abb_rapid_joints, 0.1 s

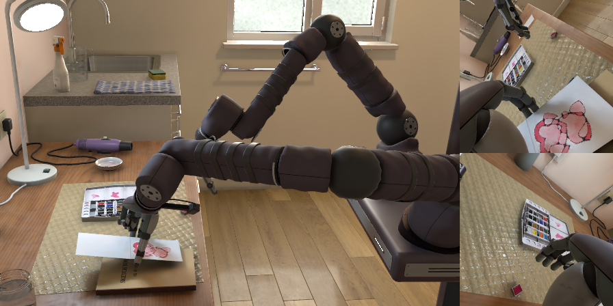R joints -23 39 -3 105 -73 39 88, 661 -65 79, -9 -7 -99, 97 -24 -8, 114, tips 15 -24 137, 21 109 141, 4 110 141, -13 110 136, -28 111 118. L joints 31 62 59 69 -44 50 -67, 774 185 47, 28 4 -96, -17 99 -1, 85, tips 15 7 140, 24 -93 141, 6 -93 140, -9 -34 61, -23 -34 55. Torso joints 404. Camera 609 1189 653, -4 -94 -35, -100 3 2
T_ROB_R: MoveAbsJ [-23.2,38.8,-3.0,105.0,-72.6,38.8,87.9], vmax, fine, tool0;
T_ROB_R: g_MoveTo 114.2;
T_ROB_R: Set_thumb [15.1,-24.5,137.4];
T_ROB_R: Set_index [21.0,109.2,140.6];
T_ROB_R: Set_middle [4.1,109.9,140.6];
T_ROB_R: Set_ring [-12.5,110.0,135.9];
T_ROB_R: Set_little [-28.1,111.1,118.1];
T_ROB_L: MoveAbsJ [30.7,62.3,58.9,69.4,-44.3,50.3,-67.4], vmax, fine, tool0;
T_ROB_L: g_MoveTo 85.3;
T_ROB_L: Set_thumb [15.4,7.2,140.1];
T_ROB_L: Set_index [23.6,-92.8,140.9];
T_ROB_L: Set_middle [6.4,-93.3,140.2];
T_ROB_L: Set_ring [-9.3,-34.3,61.2];
T_ROB_L: Set_little [-22.5,-34.4,54.6];
Set_torso [403.9];

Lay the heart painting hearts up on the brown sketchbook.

T_ROB_R: MoveAbsJ [-25.7,41.7,-4.5,101.5,-70.0,45.9,95.6], vmax, fine, tool0;
T_ROB_R: Set_thumb [15.1,-24.4,137.4];
T_ROB_R: Set_middle [3.9,110.5,140.9];
T_ROB_L: MoveAbsJ [34.6,63.2,62.8,68.9,-44.1,54.9,-73.7], vmax, fine, tool0;
T_ROB_L: g_MoveTo 70.6;
T_ROB_L: Set_thumb [15.3,2.4,140.8];
T_ROB_L: Set_index [23.5,-91.2,140.3];
T_ROB_L: Set_middle [6.3,-90.8,140.0];
T_ROB_L: Set_ring [-9.3,-34.3,61.3];
T_ROB_L: Set_little [-22.5,-34.5,54.7];
